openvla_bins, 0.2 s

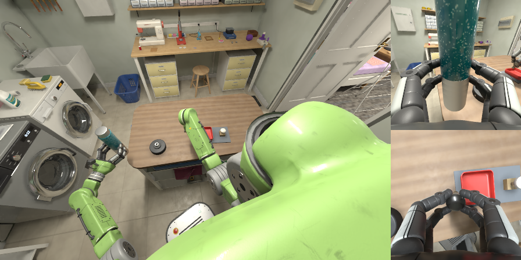R -14 -4 863, 8 23 97, 100 -1 -8, 12, tips 20 -13 144, 18 14 145, -18 16 145, -18 -16 145. L -425 87 699, 19 -79 58, 98 16 -11, 50, tips 18 33 146, 18 -34 146, -18 -34 146, -18 33 146. Base. Head -34 54. Camera 820, 0 -58 -81

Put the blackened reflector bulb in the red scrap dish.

150 123 133 138 143 152 0 129 124 132 128 133 133 128 133 133 128 123 133 128 128 128 128 128 128 73 128 128 128 128 128 128 128 128 128 128 128 128 128 128 128 128 128
